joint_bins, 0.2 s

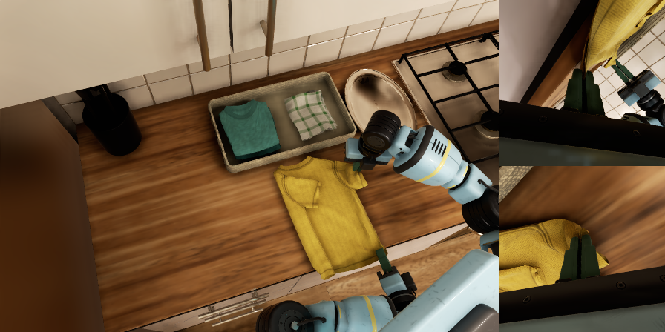R joints 121 30 -77 63 84 -101 67, 648 -262 958, 1 0 -100, -57 -82 -1, 2. L joints 123 -13 -106 113 -156 95 49, 416 -181 932, 84 -36 -41, 52 30 80, 3. Torso joints 364. Base. Camera 397 230 1944, 37 -21 -91, -48 -88 1

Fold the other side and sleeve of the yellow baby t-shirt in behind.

128 126 127 127 127 129 117 0 124 130 129 129 126 130 150 0 132 128 128 128
